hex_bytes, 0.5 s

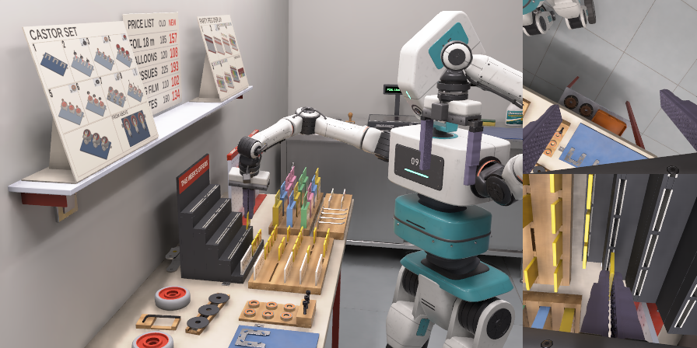R -47 679 1886, -2 96 27, -97 -8 21, 4. L 415 363 1281, 0 100 0, 45 0 -89, 128. Base. Camera 807, 0 27 96, 100 1 0

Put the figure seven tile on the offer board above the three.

8337D585D800800800FFF800800800800800800000800800800
